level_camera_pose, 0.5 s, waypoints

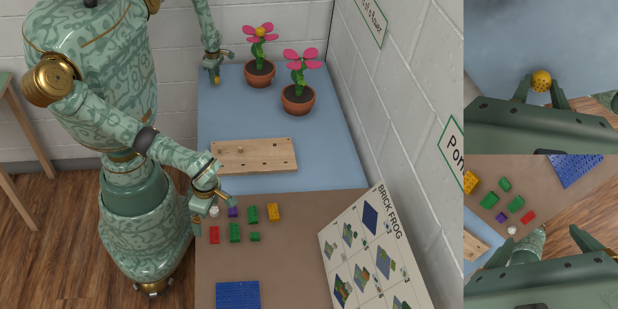R -102 970 686, -4 100 2, -36 0 -93, 110. L -114 1148 1581, 1 100 0, -44 1 -90, 38. Base. Camera 1896, -2 72 69, 100 3 0
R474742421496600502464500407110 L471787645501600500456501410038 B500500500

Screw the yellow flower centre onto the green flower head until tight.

L472782644501600500456501410028
